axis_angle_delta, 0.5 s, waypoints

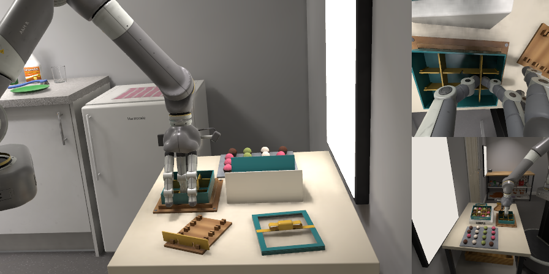R 537 -23 43, -4 -9 -100, -49 -86 10, 0, tips 0 -12 176, 30 97 176, 0 10 179, -30 96 176. Base. Camera 167 -1112 515, 36 89 -28, 91 -40 -9

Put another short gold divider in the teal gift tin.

position: 0.0 0.0 0.0; gripper: 0.7; thumb: 0.0 -0.4 -0.1; index: 0.0 1.0 -0.6; middle: 0.0 0.4 -0.1; ring: 0.0 1.1 -0.5
base: 0.0 0.0 0.0
